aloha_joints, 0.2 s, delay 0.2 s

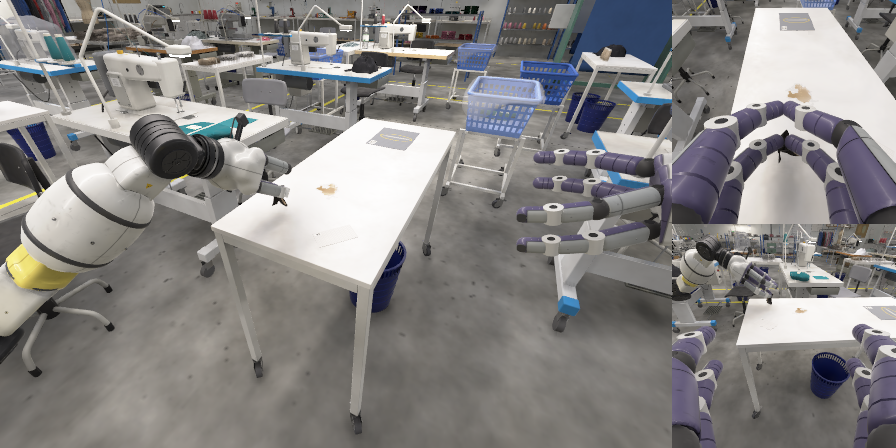R joints 35 55 -5 117 105 -64 63, 695 -317 974, 44 85 -30, 89 -45 4, 202, tips 29 -117 235, 29 116 235, -29 116 235, -29 -116 235. L joints 59 39 -38 111 -133 74 -65, 901 245 874, 76 -34 -56, -41 -91 0, 0, tips 29 9 236, 29 -11 237, -29 -12 236, -29 14 236. Torso joints 387. Camera 172 9 1265, 80 8 -59, 10 -99 0
[1.023, 0.682, -0.661, 1.929, -2.314, 1.289, -1.133, 0.00, 0.029, 0.009, 0.236, 0.029, -0.011, 0.237, -0.029, -0.012, 0.236, -0.029, 0.014, 0.236, 0.613, 0.953, -0.085, 2.038, 1.834, -1.122, 1.098, 1.00, 0.029, -0.117, 0.235, 0.029, 0.116, 0.235, -0.029, 0.116, 0.235, -0.029, -0.116, 0.235, 0.387]

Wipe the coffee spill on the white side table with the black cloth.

[1.023, 0.682, -0.662, 1.928, -2.314, 1.290, -1.133, 0.00, 0.029, -0.004, 0.230, 0.029, 0.009, 0.228, -0.029, 0.005, 0.228, -0.029, -0.003, 0.229, 0.613, 0.953, -0.085, 2.038, 1.834, -1.122, 1.098, 1.00, 0.029, -0.117, 0.235, 0.029, 0.116, 0.235, -0.029, 0.116, 0.235, -0.029, -0.116, 0.235, 0.387]
